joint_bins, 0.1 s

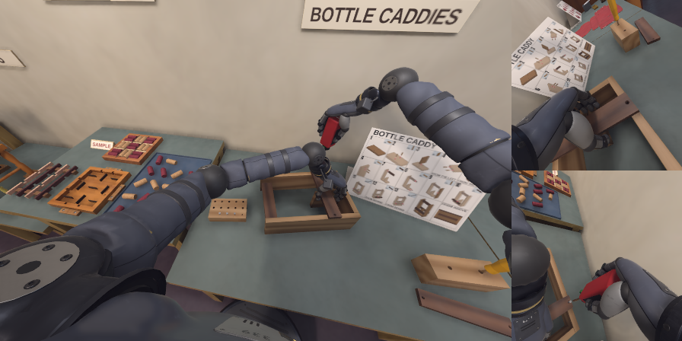R joints 89 20 -76 59 96 -66 -24, 678 -46 300, 0 1 -100, 49 87 1, 36, tips 16 21 124, 21 73 125, 4 71 125, -13 69 121, -27 68 109. L joints 61 7 -68 70 68 -62 -12, 559 -107 113, -8 0 -100, -38 92 3, 58, tips 15 -10 124, 21 -84 126, 4 -83 126, -13 -86 122, -28 -86 109. Torso joints 741. Base. Head 20 47. Camera 126 27 653, 64 23 -73, 34 -94 0

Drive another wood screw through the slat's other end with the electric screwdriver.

128 128 128 128 128 128 128 56 128 128 128 128 128 128 128 128 128 128 128 128 128 128 128 130 129 129 130 129 126 129 157 128 128 128 128 128 128 128 128 128 128 128 128 128 128 128 128 128 128 128 128 128
